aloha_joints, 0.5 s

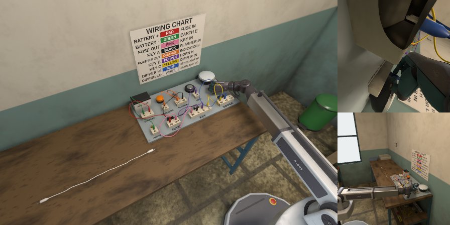R joints 9 90 235 70 -53 -159, 930 12 52, 95 6 -31, -8 100 -4, 0, tips 15 38 104, 19 56 104, 7 33 70, -8 29 64, -17 30 57. Torso joints 438. Base. Camera 187 615 841, 61 -23 -76, -38 -92 -3
[0.155, 1.563, 0.235, 1.220, -0.925, -2.768, 0.00, 0.015, 0.038, 0.104, 0.019, 0.056, 0.104, 0.007, 0.033, 0.070, -0.008, 0.029, 0.064, -0.017, 0.030, 0.057, 0.438, 0.000, 0.000, 0.000]

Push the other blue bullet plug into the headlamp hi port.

[0.148, 1.613, 0.250, 1.029, -1.010, -2.508, 0.00, 0.018, 0.046, 0.099, 0.021, 0.050, 0.099, 0.007, 0.032, 0.069, -0.008, 0.028, 0.062, -0.017, 0.031, 0.056, 0.437, 0.000, 0.000, 0.000]
